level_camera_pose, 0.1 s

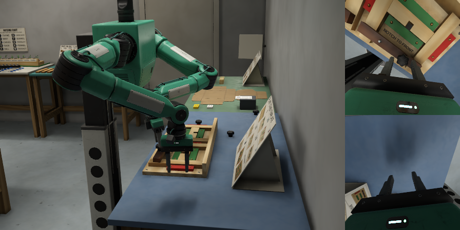R 0 566 1231, 0 100 -1, -100 0 5, 52. L -78 580 1542, 12 99 10, 28 6 -96, 49. Base. Camera 681, -1 29 96, 100 3 0
R500642558500600499400500505052 L480645636512599510528506404049 B500500500

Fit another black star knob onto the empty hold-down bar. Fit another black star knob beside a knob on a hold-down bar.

R501642559 L481643636512599510528506404051
